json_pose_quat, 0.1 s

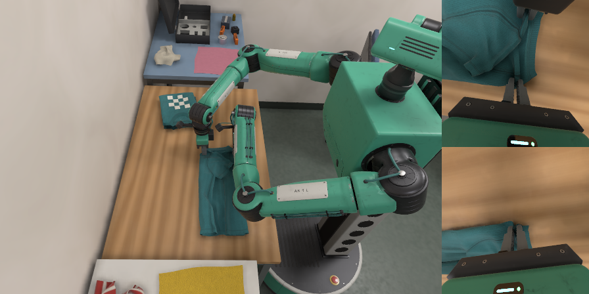R 578 -164 16, -8 6 -99, 0 -100 -6, 7. L 446 -168 17, 9 5 -99, -1 -100 -6, 7. Base. Camera 570 647 999, -5 -65 -76, -100 2 5
{"right": {"position": [0.578, -0.164, 0.016], "rotation": [0.030, -0.999, -0.002, 0.040], "gripper": 0.007}, "left": {"position": [0.446, -0.168, 0.017], "rotation": [0.028, -0.999, 0.008, -0.045], "gripper": 0.007}, "base": [0.000, 0.000, 0.000]}

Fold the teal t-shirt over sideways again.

{"right": {"position": [0.577, -0.171, 0.021], "rotation": [0.013, -0.999, -0.002, 0.042]}, "left": {"position": [0.444, -0.173, 0.023], "rotation": [0.011, -0.999, 0.007, -0.044], "gripper": 0.008}}
